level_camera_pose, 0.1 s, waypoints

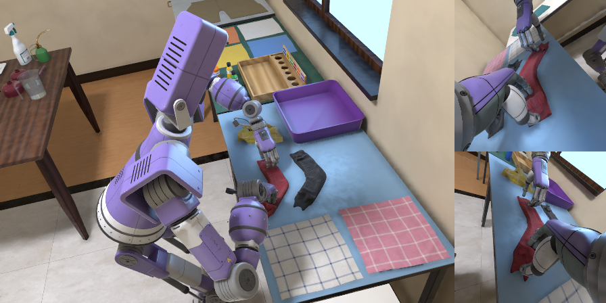R -10 1084 913, 0 100 0, 46 0 89, 48, tips 15 15 124, 21 78 126, 4 78 125, -12 79 122. L 16 1087 1154, 4 100 -1, -38 2 92, 48, tips 15 -16 124, 21 -78 125, 4 -78 125, -12 -78 122. Base. Camera 1876, -9 66 75, 99 13 0
R497771478500600500546500589048t500500500i500500500m500500500r500500500 L504772539504600499462502592048t500500500i500500500m500500500r500500500 B500500500

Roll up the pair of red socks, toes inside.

R498764478499600499546501589048 L504766539504600500461501592048
